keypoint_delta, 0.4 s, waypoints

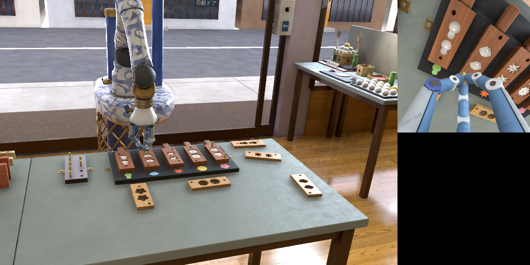R -164 567 1250, -1 100 1, 95 0 30, 2, tips 0 -8 146, 8 5 146, -8 4 146. Base. Camera 664, 2 37 93, 100 -5 0

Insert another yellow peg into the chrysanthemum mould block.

R650503534496500498505500501t500514492i482490487m518490487
